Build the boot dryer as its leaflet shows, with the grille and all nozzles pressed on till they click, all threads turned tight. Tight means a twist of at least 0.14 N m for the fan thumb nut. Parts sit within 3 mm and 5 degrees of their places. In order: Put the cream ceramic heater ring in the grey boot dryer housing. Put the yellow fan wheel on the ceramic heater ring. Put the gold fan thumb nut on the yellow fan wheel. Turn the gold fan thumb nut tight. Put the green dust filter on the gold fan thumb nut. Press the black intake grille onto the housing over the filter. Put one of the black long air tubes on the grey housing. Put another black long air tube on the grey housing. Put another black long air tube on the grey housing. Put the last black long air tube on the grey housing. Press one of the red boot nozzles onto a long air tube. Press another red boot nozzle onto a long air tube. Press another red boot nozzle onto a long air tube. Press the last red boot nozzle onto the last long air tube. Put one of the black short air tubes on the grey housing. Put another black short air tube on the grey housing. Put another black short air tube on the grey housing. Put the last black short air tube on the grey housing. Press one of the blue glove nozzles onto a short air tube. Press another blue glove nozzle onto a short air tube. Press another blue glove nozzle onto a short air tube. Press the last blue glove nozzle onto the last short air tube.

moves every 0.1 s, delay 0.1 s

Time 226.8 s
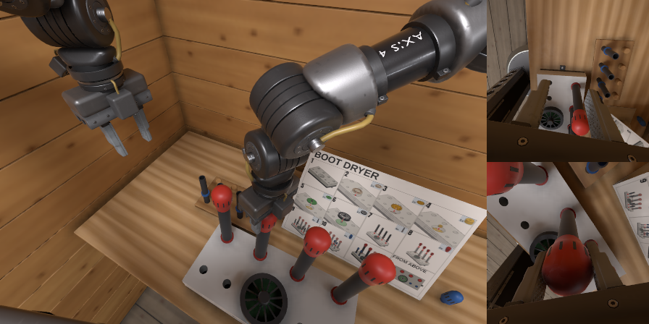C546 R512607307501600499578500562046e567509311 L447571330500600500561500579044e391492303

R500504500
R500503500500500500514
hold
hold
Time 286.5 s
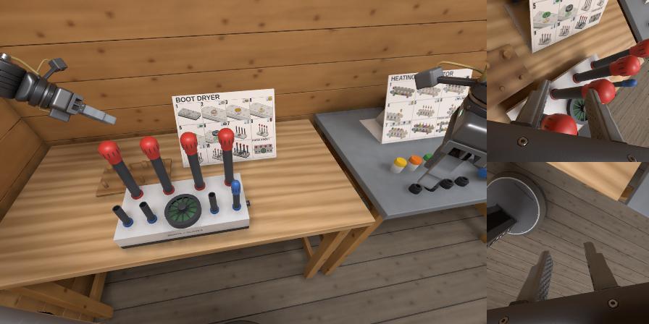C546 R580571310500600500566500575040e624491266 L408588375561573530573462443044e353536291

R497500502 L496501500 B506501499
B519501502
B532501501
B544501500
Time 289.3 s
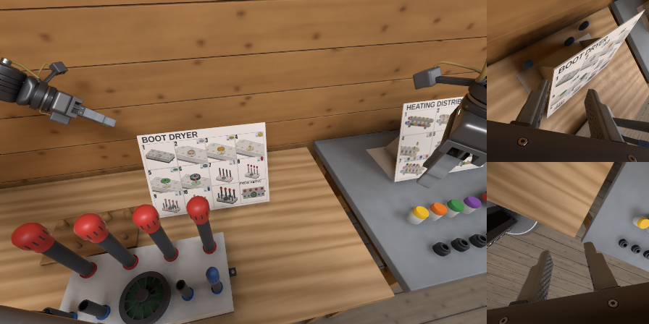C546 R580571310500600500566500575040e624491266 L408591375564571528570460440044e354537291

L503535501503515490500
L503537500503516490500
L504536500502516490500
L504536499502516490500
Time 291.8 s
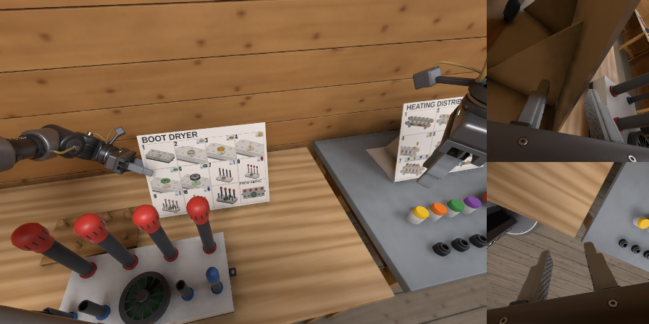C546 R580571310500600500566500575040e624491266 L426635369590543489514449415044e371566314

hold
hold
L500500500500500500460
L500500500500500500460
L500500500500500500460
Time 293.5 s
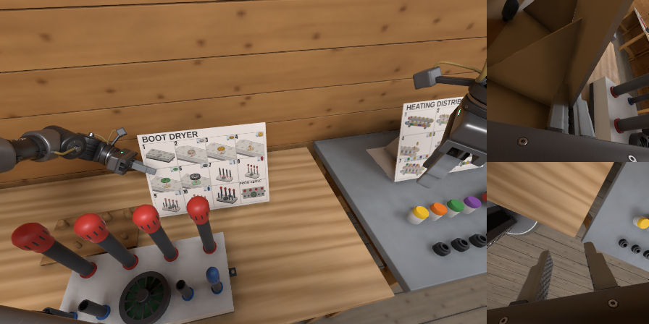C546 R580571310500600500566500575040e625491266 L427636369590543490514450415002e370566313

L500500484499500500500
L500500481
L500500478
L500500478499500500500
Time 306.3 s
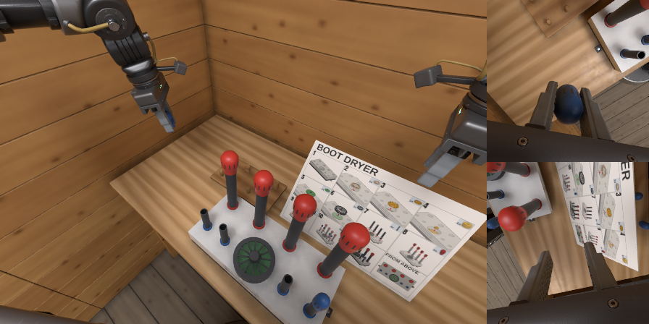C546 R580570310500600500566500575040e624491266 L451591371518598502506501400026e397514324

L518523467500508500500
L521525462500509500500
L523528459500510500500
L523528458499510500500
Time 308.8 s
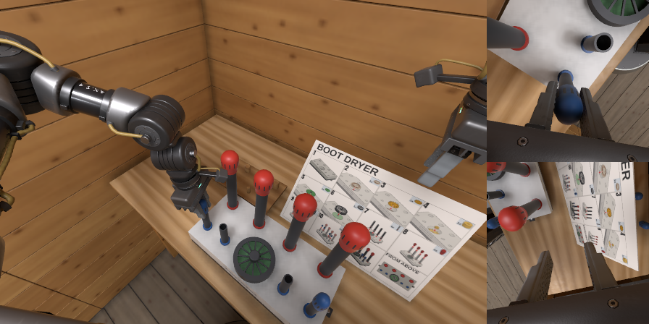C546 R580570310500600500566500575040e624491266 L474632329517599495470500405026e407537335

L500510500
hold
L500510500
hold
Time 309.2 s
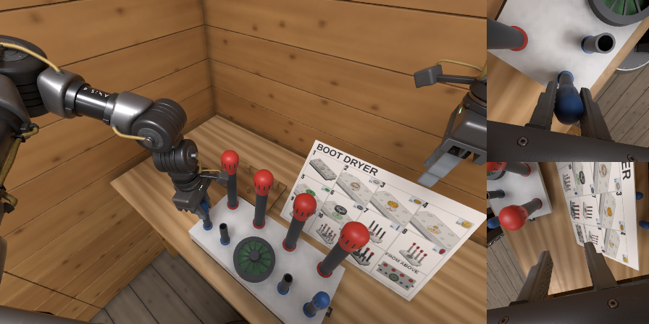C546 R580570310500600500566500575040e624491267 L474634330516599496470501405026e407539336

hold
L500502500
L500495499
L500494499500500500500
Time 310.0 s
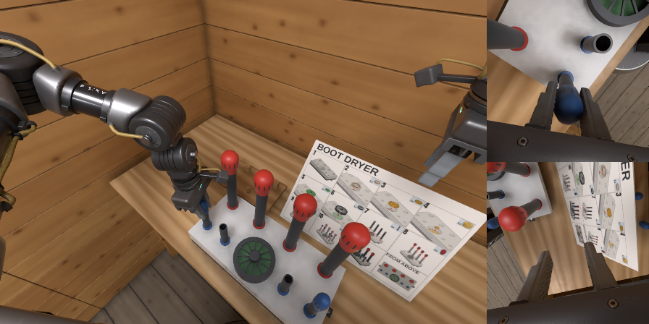C546 R580570310500600500566500575040e624490266 L474632328516599496470501405026e407537335

R500499501500501500508
R502494503500504500500 L500502500
R504489506501508501500 L500504500
R510494515502512501500 L500504500
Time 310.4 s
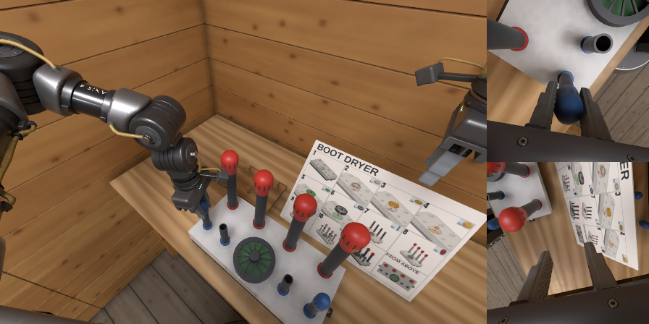C546 R580569310500600500568500573045e624490266 L474632328516599495470501405026e407537335

R515504523502516502500 L500503500500500500513
R518515529502518502500
R519521529502519502500 L501500500
R518525528502519501500 L501491500
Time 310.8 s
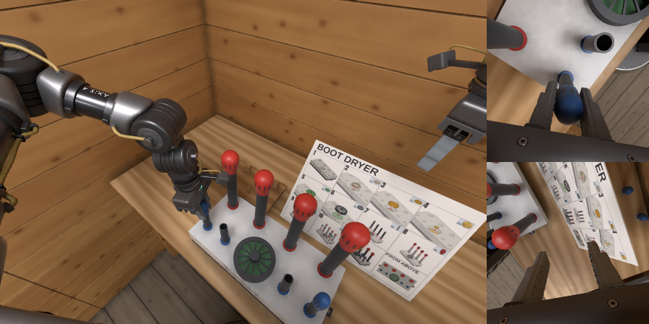C546 R585570318498600503581500558048e626493268 L474634329516599495470501405033e408538336

R517525526503519501500e504515514 L500481500e499482497
R516526525503519500500 L499469500
R516526524504519500500 L498461499
R517527524504519501500 L494454500500500502500
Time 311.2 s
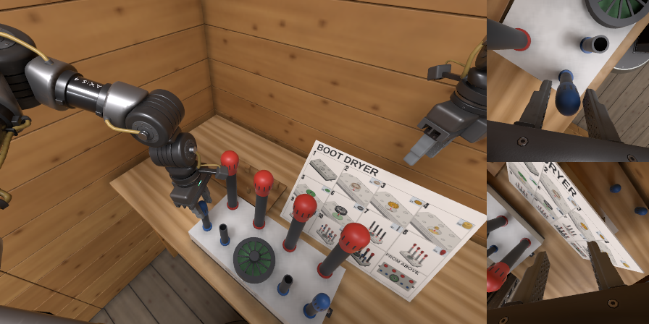C546 R593580329498600506594500534048e628500274 L474627329516599496470501405039e407533334

R518527523503519501500 L488451501501501503500
R519528522503520500500 L481450501501500504500
R520529520503520500500 L474451501501500505500e482462476
R521528517504519500500 L471452501501500505500e482464473
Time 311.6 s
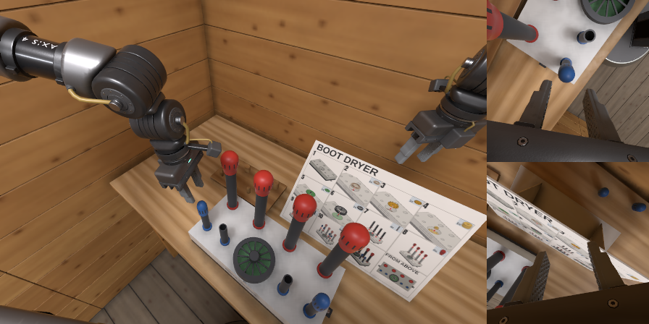C546 R600591339499599510600500507048e629508279 L469608329513599497469501405039e402519328

R522528515504519499500 L470453501501500505500e481468472
R524529513503519499500e508525506 L470454501500500505500e482471471
R525529511503519499500e510527505 L471456502500500505500e487466468
R527529508503519499500 L474461502500500505500e492466468
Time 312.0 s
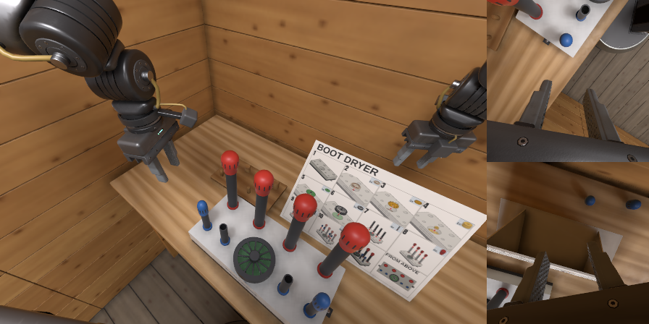C546 R609603345503599514598500480048e632517283 L458588330507600499469501405039e394505317

R528529506503519499500 L478466502501500504500e496468470
R528528503503519499500 L483473501501500503500e498478477
R528528501503519499500 L487480501500500503500e499486485
R528527500503519498500 L492490500500500502500
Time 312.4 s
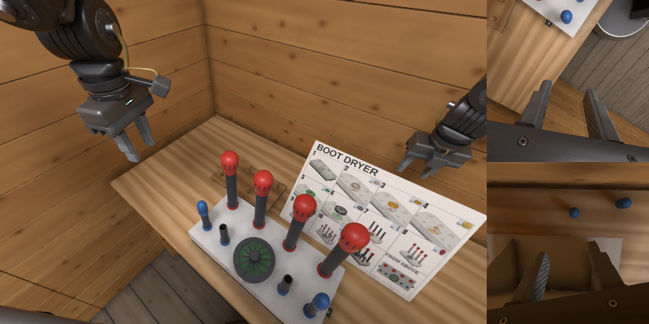C546 R620615348508598516589500454048e636526283 L448574330502600500469500405039e391493304

R529527499503519498500e510525497 L497497501
R529527496503519498500e510525496
R530527494502519498500e508522496
R530527493502519498500
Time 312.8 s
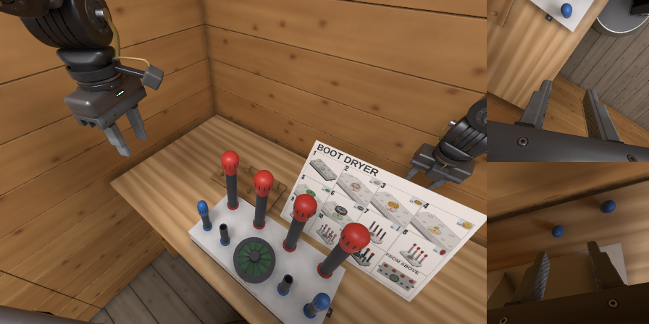C546 R631625347514598517576500435048e640535282 L446571330500600500469500405039e391491302

R530526494502519497500
R529526494502519497500e504523499
R529527494502519497500e503525500
R529528493501519497500
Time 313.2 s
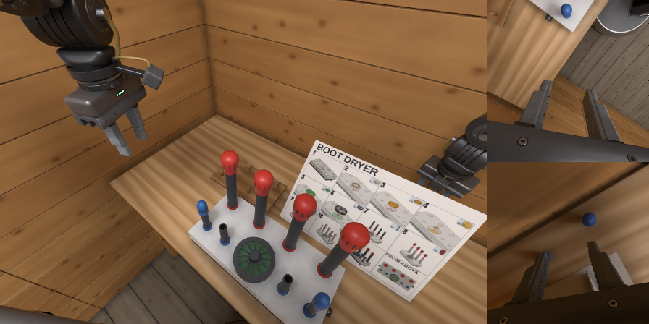C546 R644637345522596514553500415048e641543282 L446571331500600500469500405039e391491303

R527527494501519497500
R523526494501517498500
R517522496501514498500
R509517498
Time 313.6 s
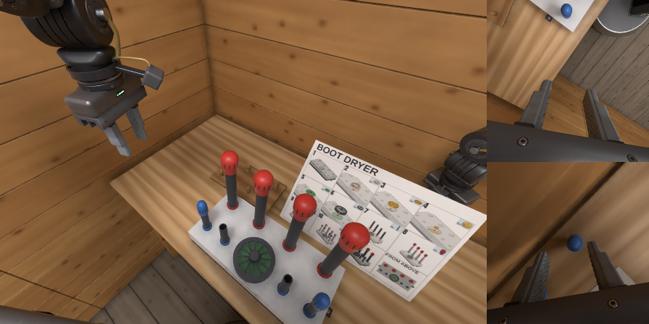C546 R655648342528596508529500404048e641552283 L446571330500600500469500405039e390491303

R503512499
R500507499
hold
R500500500500501500500
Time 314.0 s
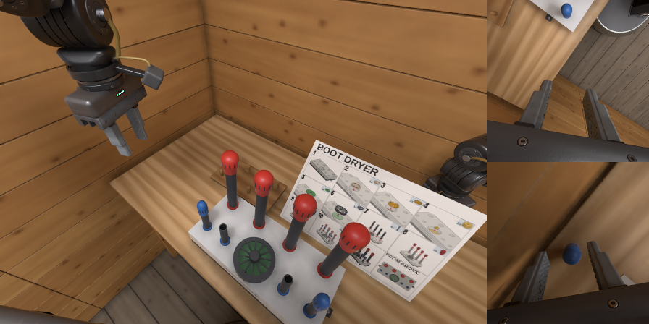C546 R658654341530595507522500403048e640556284 L446571330500600500469500405039e391491302

hold
R500500500500500500500
R499509499
R499524499
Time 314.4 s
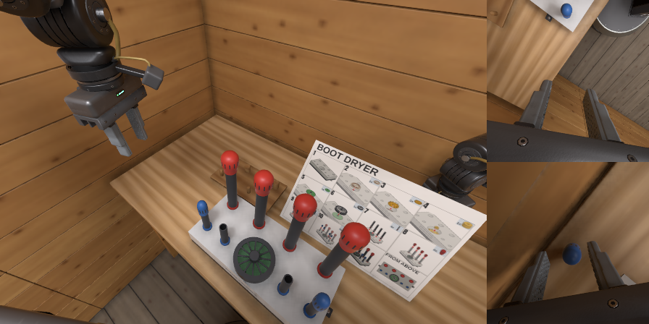C546 R658654341530595507522500402048e639556285 L446571330500600500469500405039e391491303

R498535499
R499535500
R499526500
R500514500
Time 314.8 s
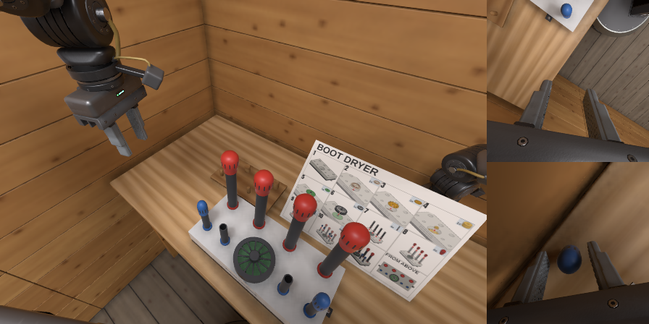C546 R657666341530595506522500402048e637564287 L446571330500600500469500405039e391491303

R500505500
hold
hold
R500500500500500500460
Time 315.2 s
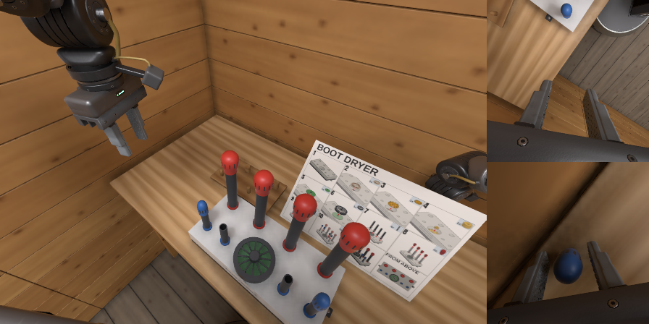C546 R657669341530595507522500402048e636566287 L446571331500600500469500405039e391491303

R500500500500500500460
R500500500500500500460
R499500499500500500460
hold
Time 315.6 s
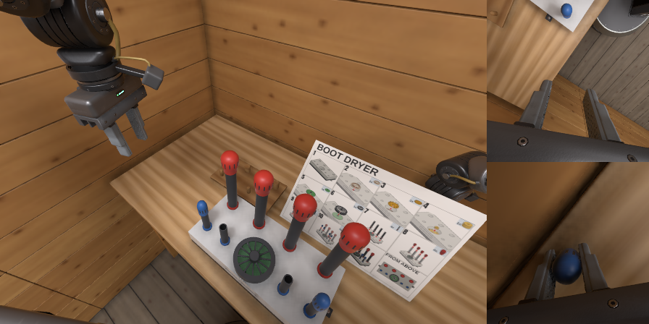C546 R657669341530595507522500402027e636566287 L446571330500600500469500405039e391491303

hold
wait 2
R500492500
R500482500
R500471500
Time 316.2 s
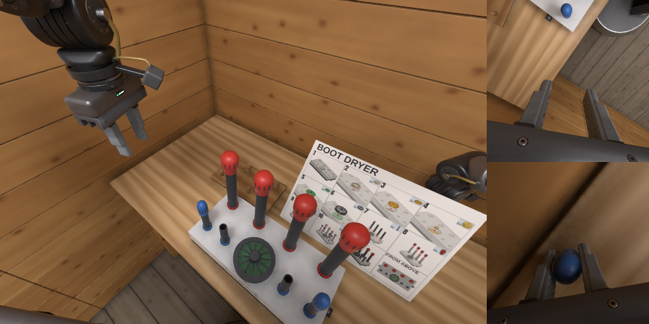C546 R657669341530595507522500402027e637566287 L446571330500600500469500405039e391491303

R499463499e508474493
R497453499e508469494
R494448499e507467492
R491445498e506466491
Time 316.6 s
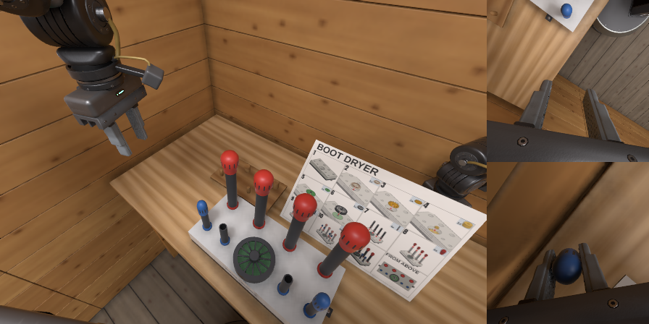C546 R657654341530595507522500402028e640556284 L446571331500600500469500405039e391491303

R488445497e504470493
R484445496e503471492
R480446496e499466495
R474450494500502500500e493459499
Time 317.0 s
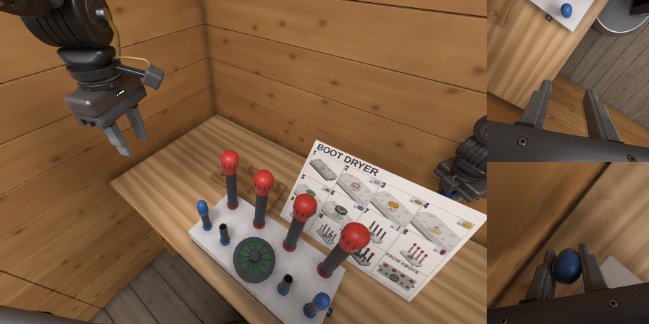C546 R653635340530595507522500402027e642543280 L446571330500600500469500405039e391491303

R468453493500504500500e487454502
R462458491499506500500e481452505
R458463489499507500500e478456507
R453470488499507500500e475460509
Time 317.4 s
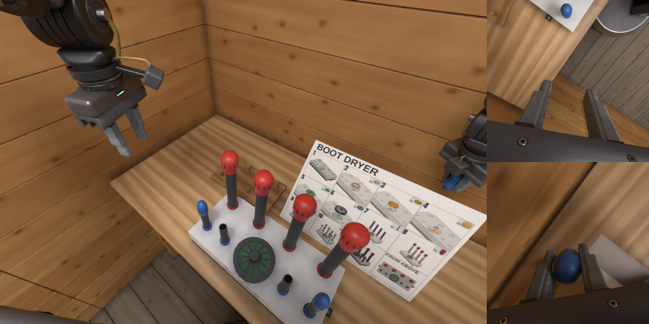C546 R640613337531595507518501402027e638526280 L446571331500600500469500405039e391491303

R450476487499507501500e474467510
R448480486499507501500e470467511
R447483485499507501500e470472512
R446484484499507500500e468472512
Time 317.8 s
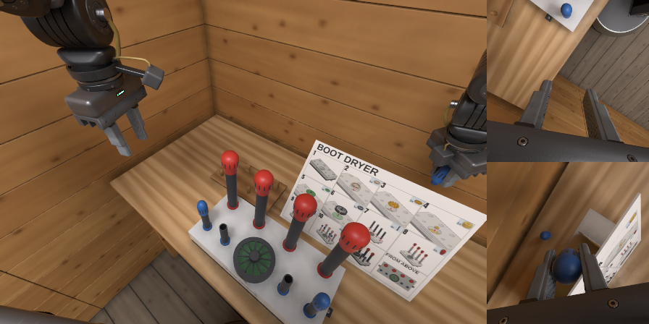C546 R621602332531595503508501400027e628511283 L446571330500600500469500405039e391491303

R446484483499507500500e466472510
R447484481499507501500e467475508
R448484480500507501500e470480507
R449484479500507501500e469481506
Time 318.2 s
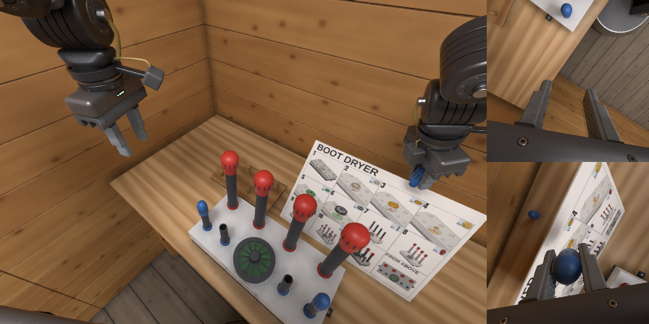C546 R599595325531595500499501400027e615500287 L446571330500600500469500405039e391491303

R448484477499507501500e462475502
R449484476499508501500e461474499
R449484474499508501500e463478499
R449484473499507501500
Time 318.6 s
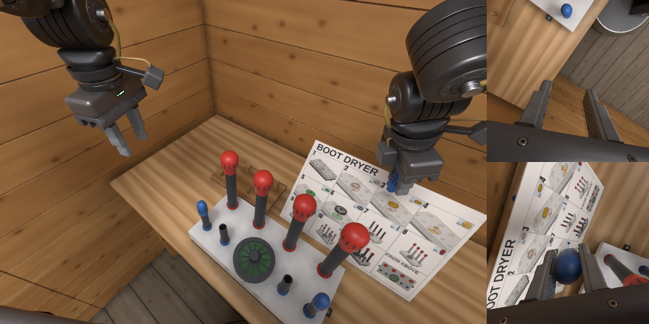C546 R579589317531595498489501401027e601491288 L446571330500600500469500405039e391491303

R451484472499507501500
R452485471499507501500
R452487470499507500500
R451492469499507500500e465490499
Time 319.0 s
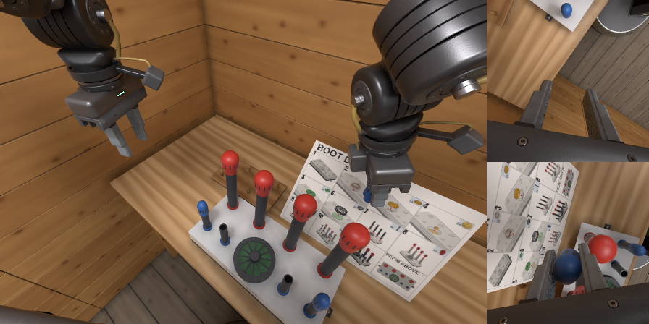C546 R560582306530595495479501402027e588484288 L446572330500600500469500405039e391491303

R451499468500507501500e466498505
R454512470499505501500e467508515
R458525472
R466538478
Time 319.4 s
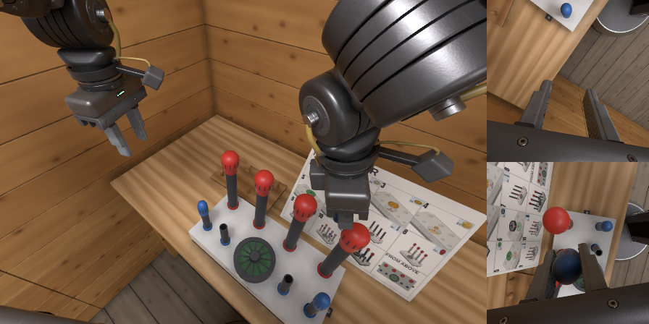C546 R541582294530595493471502404027e575483290 L446571331500600500469500405039e391491303

R473547483
R481552488500500501500
R487554491
R492552494e471540524
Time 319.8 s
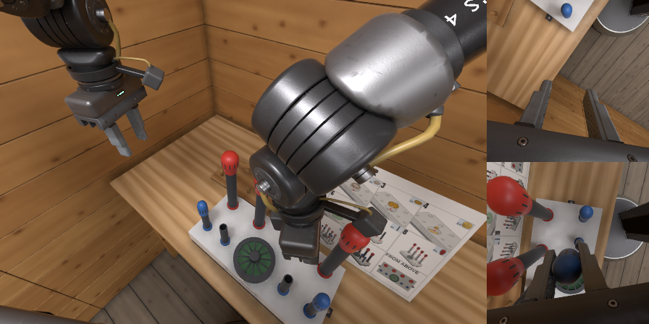C546 R529599287530595491470501405027e559495301 L446571330500600500469500405039e391491303

R495547496e476538519
R498538498e483532514
R499531498
R500521499
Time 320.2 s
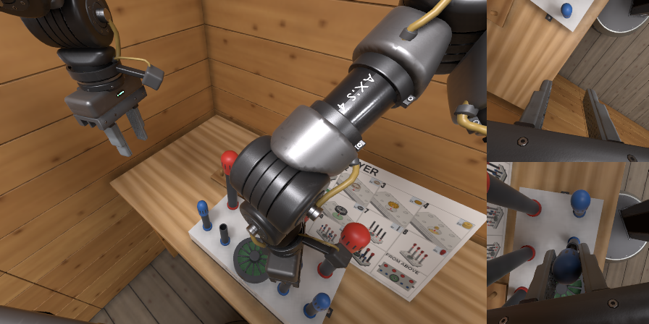C546 R527617285530595491470501405027e549510310 L446571330500600500469500405039e391491303

R500513500
R500507500
hold
hold
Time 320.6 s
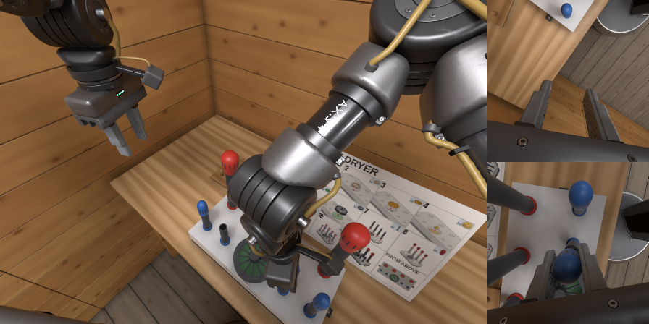C546 R527625285530595491470501405027e546516312 L446571330500600500469500405039e391491303

hold
R501505499
R502511499499500500500
R501513499
R501510500e501515506
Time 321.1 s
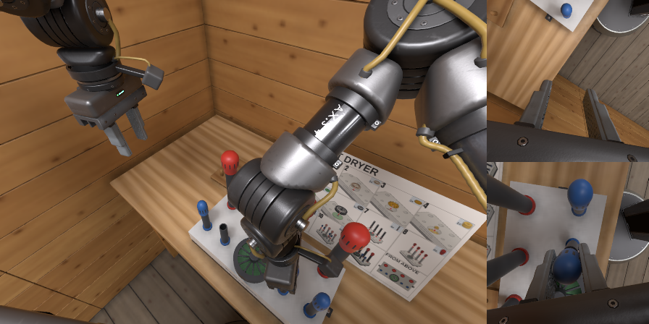C546 R527627285529595491470500405027e546518313 L446571331500600500469500405039e391491303

R500510500e502518507
R500510500e503519507
R500511500
R500510500
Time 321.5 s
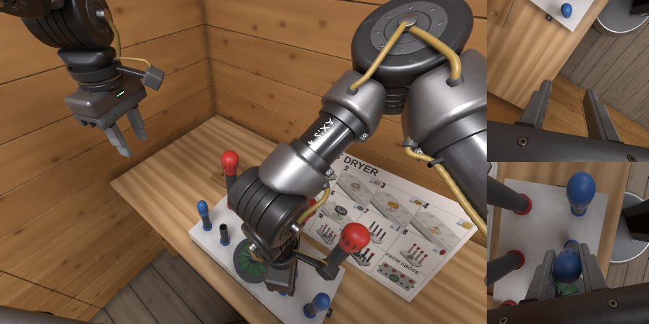C546 R527632285530595491470500405027e547525316 L446571330500600500469500405039e391491303

R501510499
R501510499
R502510499
R502510500
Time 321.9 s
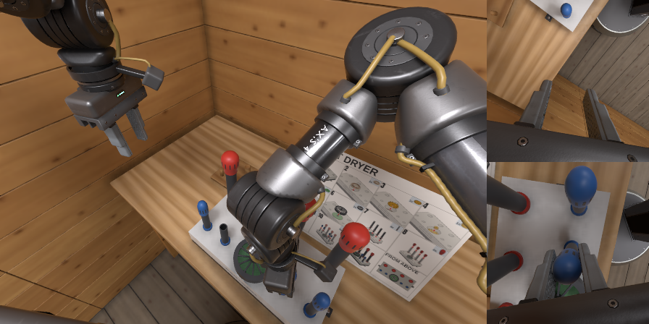C546 R527634285530595491470500405027e546528317 L446572331500600500469500405039e391492303

hold
hold
hold
R501502500
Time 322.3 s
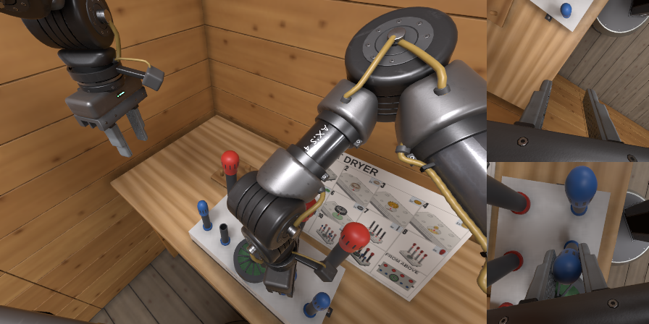C546 R527634285530595491470500405027e546528317 L446572331500600500469500405039e391492303

R500495500
R500493500
hold
hold
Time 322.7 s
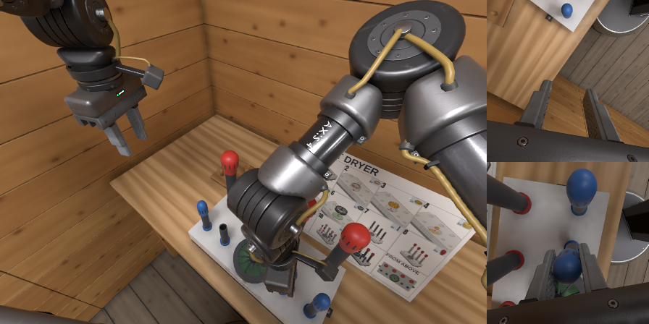C546 R527632285529595491470500405027e547526316 L446571330500600500469500405039e391491302

hold
hold
hold
R500503500
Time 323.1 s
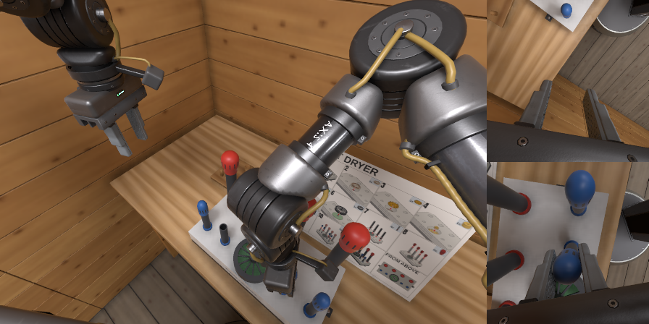C546 R527632285529595491470500405027e547526316 L446571331500600500469500405039e391491303

R500505500
R500504500
R500502500500500500513
hold
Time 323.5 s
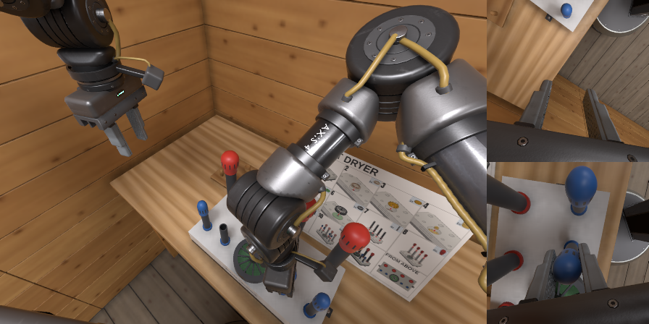C546 R527633285529595491470500405027e546528316 L446571330500600500469500405039e391491303

hold
hold
R500499499
R501491499
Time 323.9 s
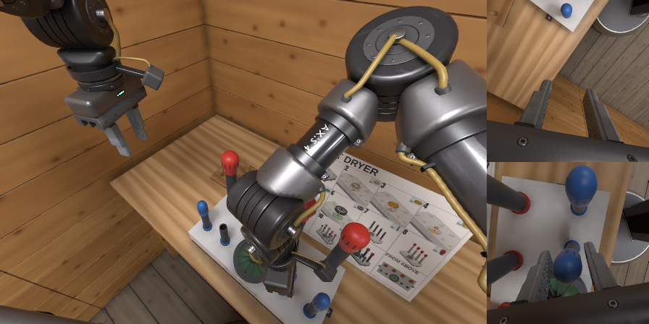C546 R527633285530595491470500405040e546528316 L446571330500600500469500405039e391491303

R501480500
R500467501
R500458500
R502450501e517453482
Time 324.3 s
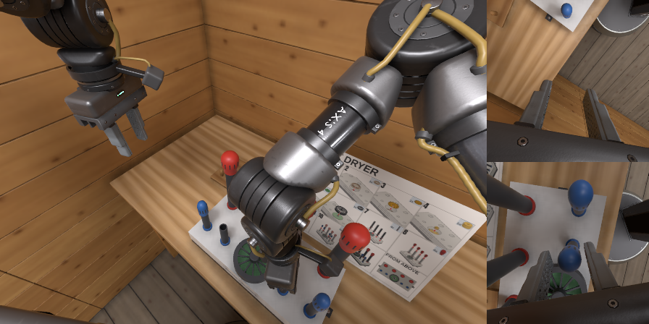C546 R527624285529595491470500405040e549521314 L446571330500600500469500405039e391491302

R505447504
R511446511
R518450519500500500508
R527460528
